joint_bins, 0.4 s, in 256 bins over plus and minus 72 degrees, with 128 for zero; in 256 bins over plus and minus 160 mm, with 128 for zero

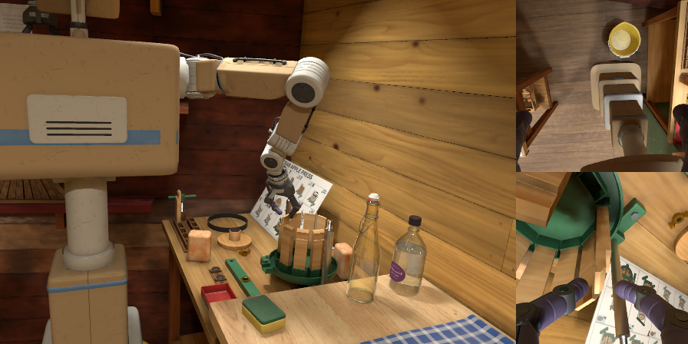R joints 80 135 -141 128 -4 -34 13, 69 -583 1021, 32 -36 -88, 78 63 3, 24, tips 0 -21 146, 0 20 147. L joints 157 -9 -147 70 -50 83 -106, 390 123 1451, 0 0 -100, 0 -100 0, 126, tips 0 75 146, 0 -74 147. Torso joints 716. Base. Camera -1060 -61 1476, 91 -34 -25, -33 -94 6

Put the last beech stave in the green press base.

120 110 148 143 111 113 147 48 128 128 128 128 128 128 128 128 128 128 128 128 128 255 128 128 128 128 128 128 129 128 128 128
